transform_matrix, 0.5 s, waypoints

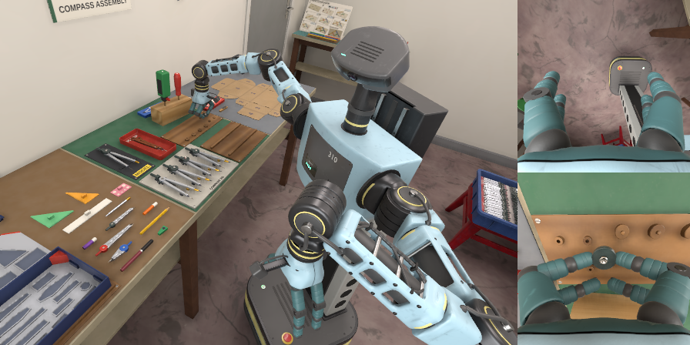R 268 -703 22, 0 0 -100, 76 65 0, 20, tips 19 -17 109, 19 19 109, -19 12 106, -19 -12 106. L 369 288 209, 1 0 -100, 0 -100 0, 112, tips 19 66 131, 19 -66 131, -19 -66 131, -19 66 131. Base. Camera 597 520 731, -37 -69 -62, -91 39 11
right matrix: -0.646 0.763 0.002 0.268 0.763 0.646 0.001 -0.703 0.000 0.002 -1.000 0.022; gripper: 0.020; thumb: 0.019 -0.017 0.109; index: 0.019 0.019 0.109; middle: -0.019 0.012 0.106; ring: -0.019 -0.012 0.106
left matrix: 1.000 -0.001 0.005 0.369 -0.001 -1.000 0.001 0.288 0.005 -0.001 -1.000 0.209; gripper: 0.112; thumb: 0.019 0.066 0.131; index: 0.019 -0.066 0.131; middle: -0.019 -0.066 0.131; ring: -0.019 0.066 0.131
base: 0.000 0.000 0.000

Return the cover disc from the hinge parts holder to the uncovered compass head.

right matrix: -0.646 0.763 -0.002 0.393 0.763 0.646 0.000 -0.536 0.001 -0.001 -1.000 0.036; gripper: 0.005; thumb: 0.019 -0.013 0.106; index: 0.019 0.011 0.105; middle: -0.019 0.013 0.105
left matrix: 1.000 -0.001 0.006 0.369 -0.001 -1.000 0.000 0.289 0.006 0.000 -1.000 0.208
